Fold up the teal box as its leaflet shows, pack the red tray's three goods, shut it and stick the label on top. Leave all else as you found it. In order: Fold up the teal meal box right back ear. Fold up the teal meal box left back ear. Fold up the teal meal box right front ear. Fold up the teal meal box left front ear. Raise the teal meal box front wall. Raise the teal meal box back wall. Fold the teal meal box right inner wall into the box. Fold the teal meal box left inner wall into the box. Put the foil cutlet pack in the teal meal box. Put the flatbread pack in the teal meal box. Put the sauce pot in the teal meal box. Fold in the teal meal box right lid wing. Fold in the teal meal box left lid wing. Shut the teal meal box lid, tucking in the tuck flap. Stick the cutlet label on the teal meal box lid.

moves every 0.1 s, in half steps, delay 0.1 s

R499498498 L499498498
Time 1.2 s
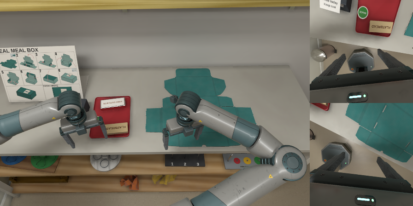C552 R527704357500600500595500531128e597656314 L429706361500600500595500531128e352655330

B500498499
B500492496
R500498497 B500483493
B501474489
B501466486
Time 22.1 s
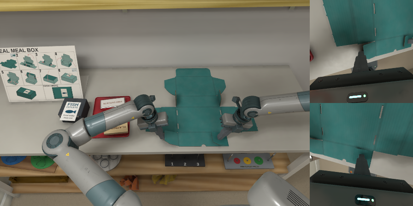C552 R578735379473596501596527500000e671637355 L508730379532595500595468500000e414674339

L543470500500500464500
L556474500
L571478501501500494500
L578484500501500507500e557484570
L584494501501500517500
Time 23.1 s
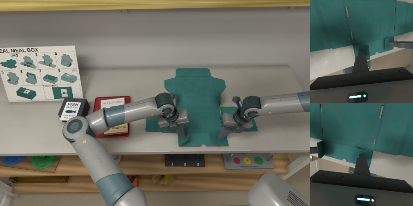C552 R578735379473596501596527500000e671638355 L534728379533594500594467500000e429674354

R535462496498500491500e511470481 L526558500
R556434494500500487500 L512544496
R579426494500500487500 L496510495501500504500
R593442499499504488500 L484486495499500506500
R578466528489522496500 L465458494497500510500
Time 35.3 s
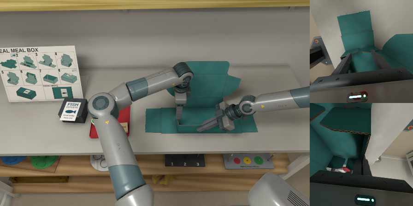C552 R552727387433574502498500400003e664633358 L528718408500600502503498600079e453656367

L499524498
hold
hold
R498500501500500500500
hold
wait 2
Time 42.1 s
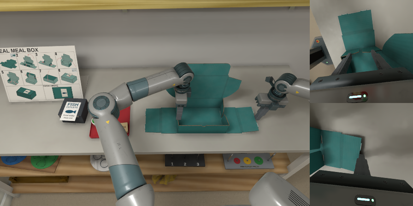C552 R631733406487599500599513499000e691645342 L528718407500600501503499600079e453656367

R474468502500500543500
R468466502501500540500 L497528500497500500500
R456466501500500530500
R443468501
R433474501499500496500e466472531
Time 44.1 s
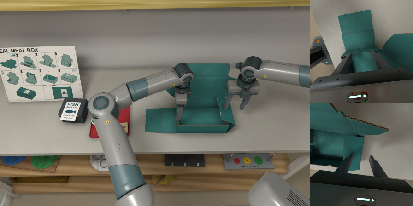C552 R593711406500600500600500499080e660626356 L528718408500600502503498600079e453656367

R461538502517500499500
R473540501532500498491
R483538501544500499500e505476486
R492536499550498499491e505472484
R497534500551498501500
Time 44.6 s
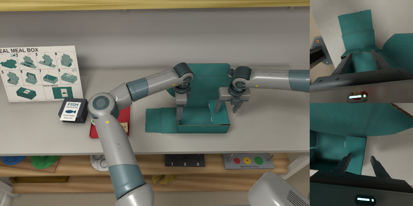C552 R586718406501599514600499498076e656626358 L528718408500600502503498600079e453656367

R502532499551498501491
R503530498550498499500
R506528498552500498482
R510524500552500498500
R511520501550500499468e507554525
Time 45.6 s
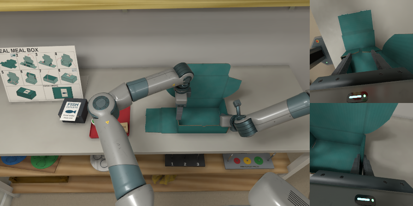C552 R587727406500573568600500499011e658631360 L528718408500600502503498600079e453656367

Re496510505
hold
hold
hold
hold
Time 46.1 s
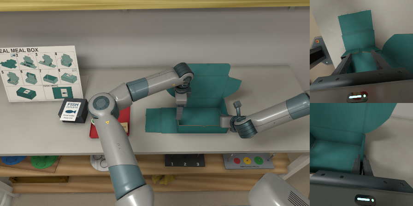C552 R588727406501573569600500499009e658631360 L528718408500600502503498600079e453656367

hold
hold
hold
L499502496
L501478489497504500500
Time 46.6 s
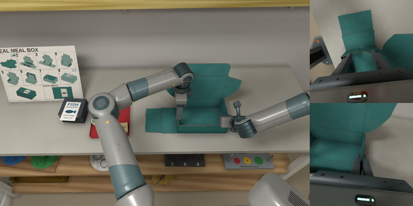C552 R588728406501573568600500499009e658631360 L528718408500600502503498600079e453656367

R498510501497500500500 L519456473499522498500
L540442457504546495500
L555450460507568492500
L559470472508582491460
L559488492508588491460
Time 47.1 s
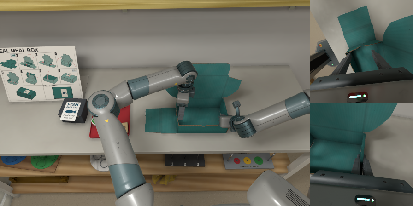C552 R588728406501574568600500499009e657631360 L533711403502600502523497597080e454653367

L557496502508592491460
L558498506510592490460
L559498507510592490500
L559498507510592490500
L559498507510592490500
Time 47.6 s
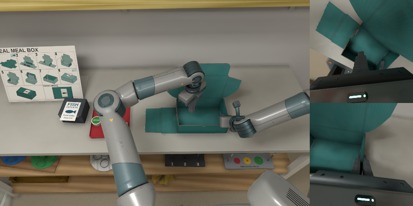C552 R588728406501574568600500499009e657631360 L545710403511599504575489565000e459656370

L558500506510592490500e537520515
L562498508510588490500e542520515
L577502511508570491500e563512519
L596504519505546494500
L615508525
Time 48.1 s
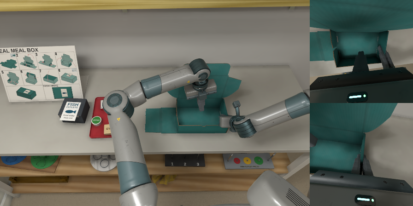C552 R588728406501574568600500499009e657631360 L557709404520598501598480509000e467660373

L625508527502510499500
L630510528
L625510527
L590518519
L549526510
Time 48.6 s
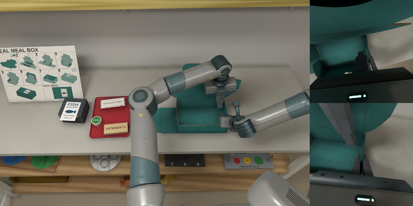C552 R588728406501574568600500499009e657631360 L582711410521598499598479498000e491660377

R499508498 L515532503
R499510498 L501532502
R499514498 L499532498
R499516498 L499530498
R499520498 L499538498
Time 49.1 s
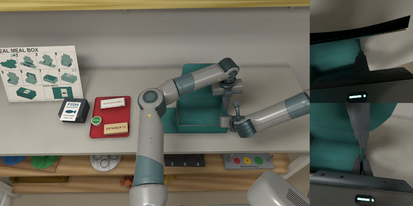C552 R588728406501574568600500499009e657631360 L588716412521598500598479498000e497663377

R500522500 L499546498
R500524500 L499550498
L499554498
hold
R500518500 L499554498
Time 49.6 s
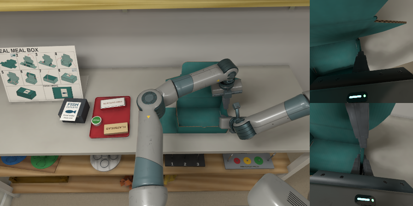C552 R588729406501572569600500499009e657633361 L588716411523597501597478498000e496663377

hold
hold
hold
hold
hold
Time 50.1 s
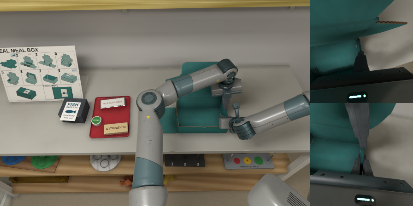C552 R588730406501573568600500499009e657634361 L588716411523597501597477498000e496664377

hold
hold
R500514503e505518506 L500554500
Re508526507 L500556500
R500514503
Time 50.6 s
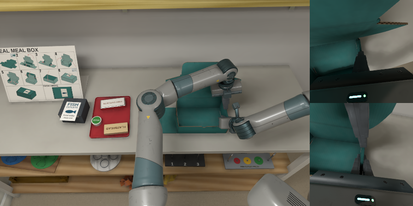C552 R588730406501574568600500499009e657634361 L588717411523597501597477499000e496664377

L502558499
hold
hold
hold
hold
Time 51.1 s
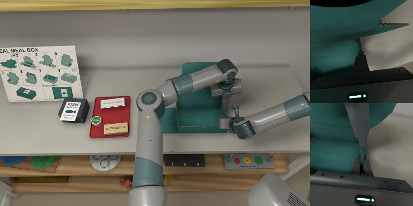C552 R588731406501574568600500499009e658636361 L588717412523597501597477499000e496664377

hold
hold
hold
hold
hold
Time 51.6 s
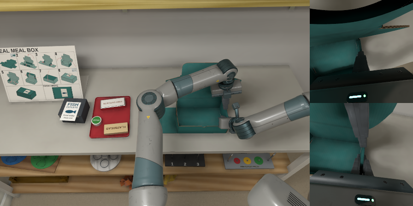C552 R588731406501574567600500499009e659636361 L588717412523597500597477499000e496664377

R500516503 L496532498
R498520501 L489506499
L470478498
L446454496499500506500
L414450493
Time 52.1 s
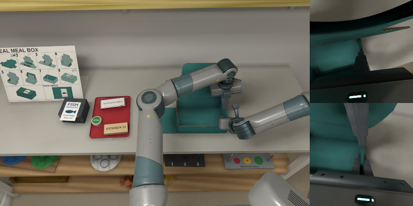C552 R588732406501574567600500499010e658636362 L586717412521598499598479499000e496663377

L393460489501500507500
L377484489501500507500
L371496491499500508500
L370500489499500508500
L370502489499500508500
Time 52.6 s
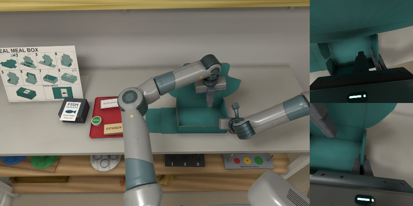C552 R588732406501574567600500499009e658636362 L564710410517599500599483499000e479659375

L370502489499500508500
L370502489499500508500
L370502489499500508500
L370502489499500508500
L371502491499500508500e411500460
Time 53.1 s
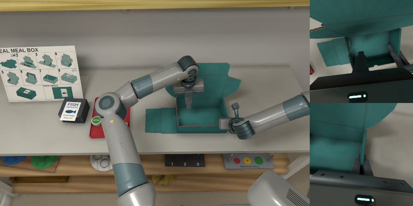C552 R588732406501574567600500499009e658636362 L538711408512599500599488499000e458660370

L371502491499500508500e414500458
L373510492499500508500e417502455
L374518494499500508500
L376528497501500507500
L378536499501500507500
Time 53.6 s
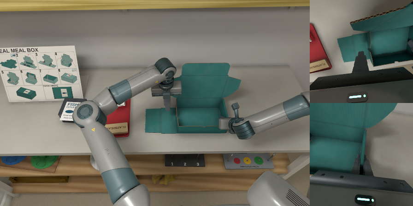C552 R587732406501574567600500499009e658636362 L513712407507600500600493499000e440660361

L379542497499500508500
L380546499499500508500
L392556500499500508500
L406568499501500507500
L432572500
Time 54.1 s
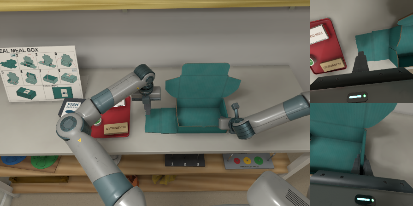C552 R587732406501574567600500499009e658636361 L489722407502600500600498499000e426665351

L456566499
L479544499e490516490
hold
L499506498
hold
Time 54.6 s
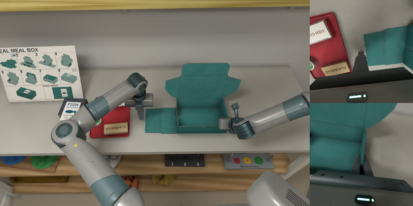C552 R587732406501574567600500499009e658636362 L481732407500600500600500499000e421670347

hold
L500522497
L502540496
L506542495
L513526497
L519510498
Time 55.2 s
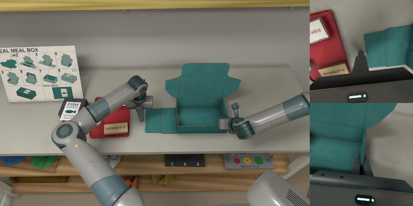C552 R587732406501574567600500499009e658636362 L481737407500600500600500499000e421672347

L522504498
L522504498
L517500499
L512494499
L509486498500500497500
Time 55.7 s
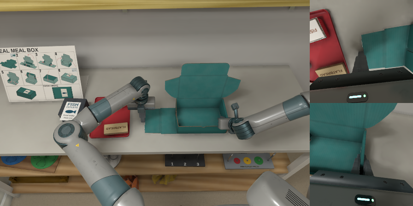C552 R587732406501574567600500499009e658637362 L484737407500600500600500499000e422672348

L510478500501500489500
L512472499500500477500
L514472499500500467500
L514470499499500460500
L517470499500500457500
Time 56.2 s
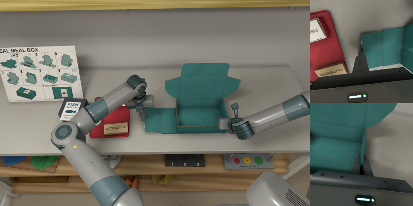C552 R587732406501574567600500499009e658636362 L484734407508600500600492499000e420672346

L522466498500500457500
L526466498500500457500
L532464498499500460500
L544464499500500470500
L557468499
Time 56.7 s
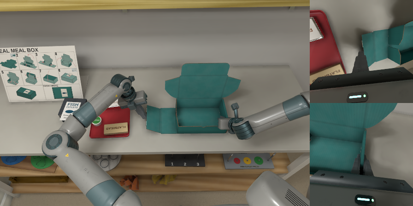C552 R587732406501574567600500499009e658636362 L487728407535594500594465500000e414675339

L566472497501500504500e532482538
L564476498501502524500e548464556
L560482499499500538500
L557484499500500546500
L557472499501500547500
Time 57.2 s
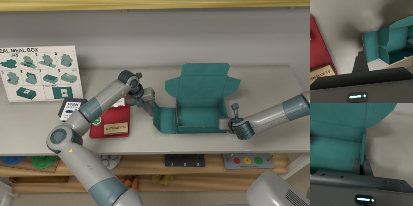C552 R587732406501574567600500499009e658637362 L497723407532595500595468499000e419672345

L559456498501500547500
L559446498502500539500
L554446498502500529517
L554454498
L554464498501500507520
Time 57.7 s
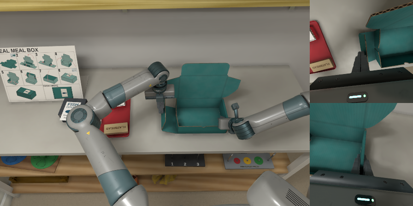C552 R587732406500574567600500499009e658636362 L508715407503600500600497499015e436661359

L557476499
L559486498500500500517
L559500498
L559510498500500500534
L556522497
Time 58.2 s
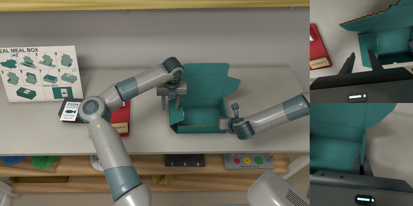C552 R587732406500574567600500499009e658637362 L519711406500600500600500500051e446657364

L552530498503500500500
L539536498516502501500
L526540498533502500491
L516538498544502499500e477510490
L509536498550500499487
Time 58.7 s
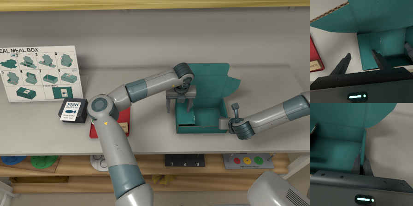C552 R587732406500574567600500499009e658637362 L528716406500600507600500499080e451659367

L502534499550500499500
L499532498550500499491
L494528499550500499500
L492526499553500500482
L489524499553500500500
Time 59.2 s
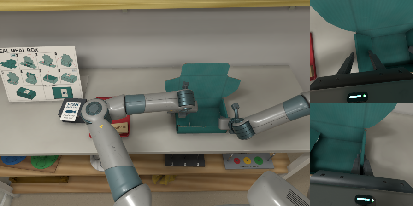C552 R587732406500574567600500499009e658637362 L529723406500591542600500500058e445662364

L486520498548500500468
L490518497536500500500
L492516499518500501500
L494520499
L494524499
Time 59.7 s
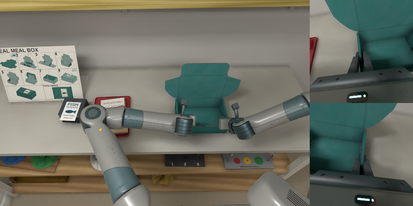C552 R587732406500574567600500499009e658637362 L528726406502574567600498499015e442669363

hold
hold
hold
R500500500500500500500
hold
hold
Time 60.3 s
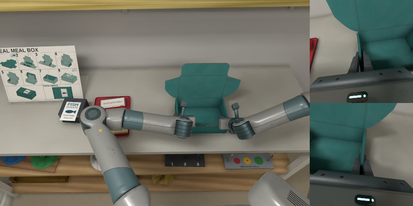C552 R587732406500574567600501499009e658637362 L528726406502572569600498499015e442670363

hold
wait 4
R500500500500500500521 L494522499
R500496500 L494520499
R502482496493500498500 L494516499
R504460495486502498500 L494512499
